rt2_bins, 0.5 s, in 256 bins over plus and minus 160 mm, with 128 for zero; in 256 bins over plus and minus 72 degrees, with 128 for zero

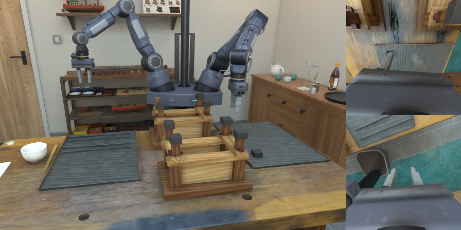R 248 -553 281, 0 0 -100, -1 -100 0, 40. L 512 222 218, 1 -1 -100, -99 -10 -1, 56. Base. Camera 1590 -26 562, -94 -3 -34, -3 100 0

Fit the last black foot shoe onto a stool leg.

0 128 128 128 128 128 128 162 171 191 55 129 129 136 125 128 128 128
